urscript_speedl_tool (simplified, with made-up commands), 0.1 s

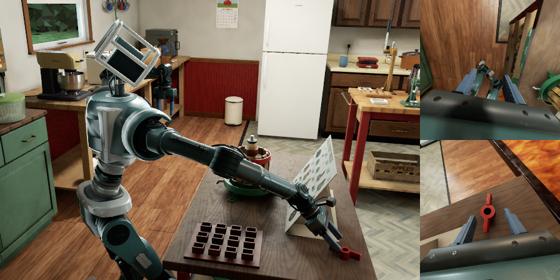R 439 740 1088, 66 71 -25, -36 1 -93, 62. L -211 518 1838, 0 100 0, 93 0 -35, 58. Base. Camera 799, 1 34 94, 100 -2 0

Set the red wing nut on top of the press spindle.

right: speedl(in_tool([-0.007, -0.008, 0.084, 0.00, 0.00, 0.00]), a=5)
right: rq_move(112)
left: speedl(in_tool([0.000, 0.000, 0.000, 0.00, 0.00, 0.00]), a=5)
left: rq_move(121)
set_base([0.000, 0.000, 0.00])
